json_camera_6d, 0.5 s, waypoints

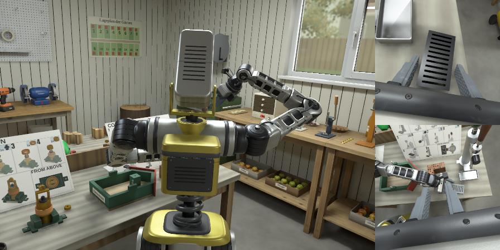R 123 -90 1291, -53 58 63, 68 -16 72, 28. L 68 263 1491, 58 63 51, 47 26 -85, 67. Base. Camera 672, 4 -96 -26
{"right": {"position": [0.123, -0.090, 1.291], "rotation": [-0.515, -0.800, 0.306, 0.677, -0.161, 0.718], "gripper": 0.028}, "left": {"position": [0.068, 0.263, 1.491], "rotation": [0.667, -0.730, 0.148, 0.468, 0.256, -0.846], "gripper": 0.067}, "base": [0.000, 0.000, 0.000]}

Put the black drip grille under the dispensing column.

{"right": {"position": [0.123, -0.090, 1.291], "rotation": [-0.515, -0.800, 0.306, 0.677, -0.161, 0.718], "gripper": 0.028}, "left": {"position": [0.069, 0.246, 1.486], "rotation": [0.667, -0.730, 0.149, 0.469, 0.256, -0.845], "gripper": 0.047}, "base": [0.000, 0.000, 0.000]}
